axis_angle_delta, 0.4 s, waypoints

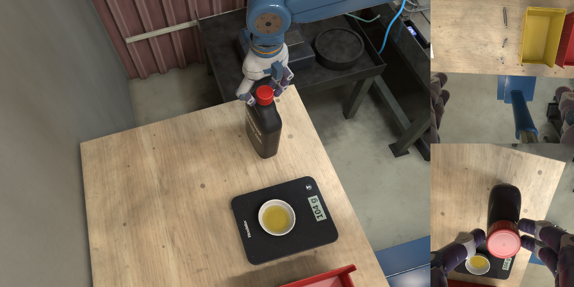R 552 -572 216, 0 0 -100, -96 -26 0, 39, tips 0 -29 144, 12 26 145, -12 28 145. L 548 224 460, 0 0 -100, 0 -100 0, 126, tips 0 75 145, 12 -74 147, -12 -74 147. Camera 716 -167 838, -5 -46 -89, -96 26 -8

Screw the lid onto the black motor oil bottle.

right position: 0.0 0.0 4.3; rotation: -0.10 -0.65 -0.75 0.2; gripper: 6.5; thumb: 0.0 -1.2 0.2; index: 0.0 1.4 0.2; middle: 0.0 1.3 0.1
left position: -0.1 0.1 0.0; rotation: -0.58 -0.81 -0.01 0.1
